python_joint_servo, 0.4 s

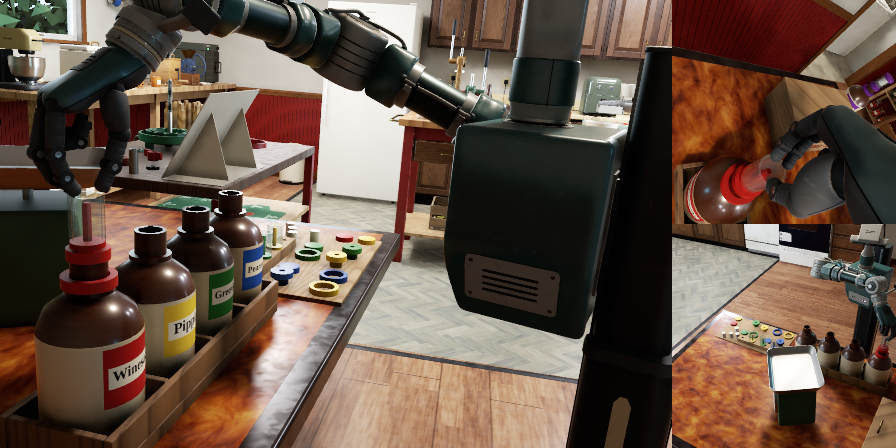R joints 115 -13 -86 71 102 -61 20, 419 347 1065, -1 -1 -100, 36 93 -1, 15, tips 15 32 124, 24 62 125, 6 62 125, -10 40 66, -21 39 59. Torso joints 576. Base. Camera -111 764 1202, 47 -84 -25, -86 -50 7
arm.servo_j([2.015, -0.224, -1.496, 1.244, 1.784, -1.073, 0.352])
arm.gripper.move(0.015)
arm.move_thumb(0.015, 0.032, 0.124)
arm.move_index(0.024, 0.062, 0.125)
arm.move_middle(0.006, 0.062, 0.125)
arm.move_ring(-0.010, 0.040, 0.066)
arm.move_little(-0.021, 0.039, 0.059)
torso.move(0.576)
base.move(0.000, 0.000, 0.000)

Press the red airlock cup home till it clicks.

arm.servo_j([1.987, -0.221, -1.518, 1.270, 1.756, -1.046, 0.369])
arm.gripper.move(0.017)
arm.move_thumb(0.015, 0.031, 0.124)
arm.move_index(0.024, 0.063, 0.125)
arm.move_middle(0.006, 0.063, 0.125)
